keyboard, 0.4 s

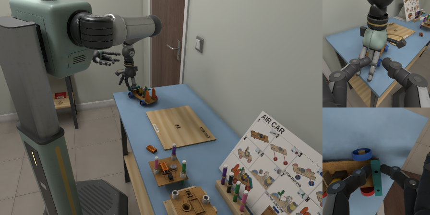R -183 684 1369, 1 100 1, -65 0 76, 12, tips 0 -16 145, 23 90 140, 0 14 147, -23 87 141. L -309 544 1433, 86 26 -45, -46 0 -89, 19, tips 0 19 145, 23 -103 129, 0 -18 147, -23 -103 129. Base. Camera 743, 1 52 86, 100 -2 0

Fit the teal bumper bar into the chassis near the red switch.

R> d1 s1 x12
